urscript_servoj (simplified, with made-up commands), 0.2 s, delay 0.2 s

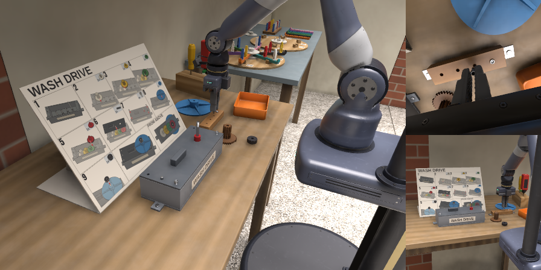R joints 2 37 97 0 45 -2, 476 -13 57, 0 0 -100, 0 -100 0, 8. Torso joints 496. Base. Camera 154 855 493, 33 -79 -51, -91 -41 4
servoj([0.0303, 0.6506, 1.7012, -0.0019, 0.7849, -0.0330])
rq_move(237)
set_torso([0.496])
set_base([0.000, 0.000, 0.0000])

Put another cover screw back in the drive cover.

servoj([-0.1002, 0.5580, 1.6770, -0.0022, 0.9038, 0.0972])
rq_move(255)
set_base([0.000, 0.000, -0.0004])
